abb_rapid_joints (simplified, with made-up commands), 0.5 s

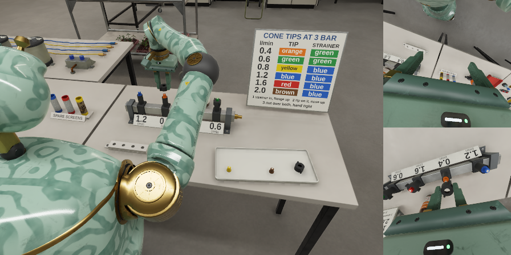R joints 122 20 -111 60 -101 109 -169, 613 -175 167, 0 1 -100, 18 98 1, 28. L joints 156 41 -89 111 -87 137 -153, 291 166 372, 1 0 -100, 0 100 0, 110. Torso joints 282. Base. Camera -195 -344 674, 75 6 -66, 5 -100 -4
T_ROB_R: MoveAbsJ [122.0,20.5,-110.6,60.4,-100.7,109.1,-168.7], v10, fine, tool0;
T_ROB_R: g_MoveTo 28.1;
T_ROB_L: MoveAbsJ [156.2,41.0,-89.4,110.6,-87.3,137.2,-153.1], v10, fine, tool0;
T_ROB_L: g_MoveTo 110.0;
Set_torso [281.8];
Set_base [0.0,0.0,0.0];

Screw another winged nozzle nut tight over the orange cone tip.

T_ROB_R: MoveAbsJ [119.8,23.2,-109.8,66.5,-101.4,105.2,-163.5], v60, fine, tool0;
T_ROB_R: g_MoveTo 22.3;
